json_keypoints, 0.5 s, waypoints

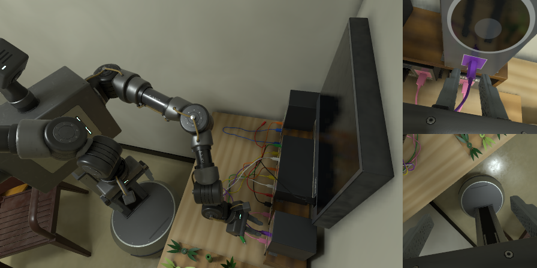R 455 40 467, 0 0 -100, 1 -100 0, 110. L 757 252 179, 69 32 -64, 42 -91 0, 28. Base. Camera 835 33 1084, -47 37 -80, 74 66 -13
{"right": {"points": [455.5, 40.2, 587.4, 455.1, 105.0, 467.3, 455.8, -25.0, 467.5]}, "left": {"points": [674.0, 213.6, 256.0, 767.4, 230.1, 178.7, 747.4, 273.7, 178.7]}, "base": [0.0, 0.0, 0.000]}

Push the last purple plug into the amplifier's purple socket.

{"right": {"points": [454.6, 40.3, 587.7, 454.3, 105.1, 467.6, 455.0, -24.9, 467.8]}, "left": {"points": [562.9, 327.0, 228.6, 644.7, 375.5, 151.6, 610.7, 409.3, 151.7]}}
